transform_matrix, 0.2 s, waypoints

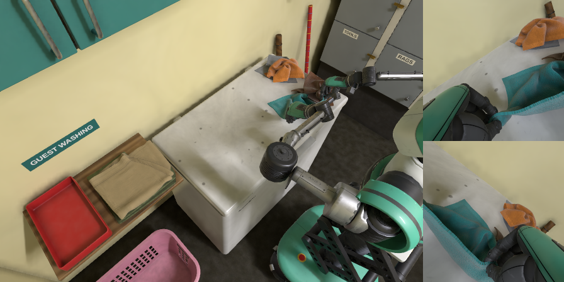R 474 -292 941, 9 8 -99, 99 8 9, 0, tips 15 46 121, 22 54 126, 2 52 125, -12 47 122, -28 49 110. L 484 -89 952, 7 -15 -99, -100 3 -8, 0, tips 18 -49 121, 21 -59 126, 4 -49 123, -12 -48 122, -28 -50 109. Base. Camera 143 675 1906, 44 -35 -83, -67 -74 -4
right matrix: -0.089 0.992 0.085 0.474 0.993 0.082 0.085 -0.292 0.077 0.092 -0.993 0.941; gripper: 0.000; thumb: 0.015 0.046 0.121; index: 0.022 0.054 0.126; middle: 0.002 0.052 0.125; ring: -0.012 0.047 0.122; little: -0.028 0.049 0.110
left matrix: -0.041 -0.997 0.071 0.484 -0.988 0.030 -0.154 -0.089 0.151 -0.076 -0.986 0.952; gripper: 0.000; thumb: 0.018 -0.049 0.121; index: 0.021 -0.059 0.126; middle: 0.004 -0.049 0.123; ring: -0.012 -0.048 0.122; little: -0.028 -0.050 0.109
base: 0.000 0.000 0.000

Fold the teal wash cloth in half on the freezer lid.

right matrix: -0.089 0.993 0.080 0.481 0.993 0.081 0.089 -0.294 0.082 0.087 -0.993 0.951; thumb: 0.021 0.078 0.101; index: 0.018 0.029 0.113; middle: 0.005 0.042 0.119
left matrix: -0.059 -0.996 0.067 0.484 -0.989 0.049 -0.143 -0.086 0.139 -0.074 -0.988 0.957; thumb: 0.021 -0.079 0.102; index: 0.019 -0.031 0.113; middle: 0.005 -0.042 0.119
